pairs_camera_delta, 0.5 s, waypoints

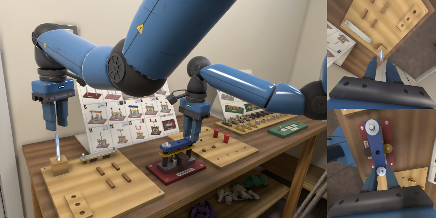R 92 89 730, -8 95 30, -61 -28 74, 27. L -295 41 601, -7 95 29, -38 25 -89, 28. Base. Camera 1204, 7 -95 -30

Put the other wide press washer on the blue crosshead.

R: position x=+0 y=+1 z=+0 grip=+15 | L: position x=+0 y=+0 z=+1 rotation rx=+0.0 ry=+0.2 rz=+0.3 | base forward=+0 left=+0 turn_left=+0.0
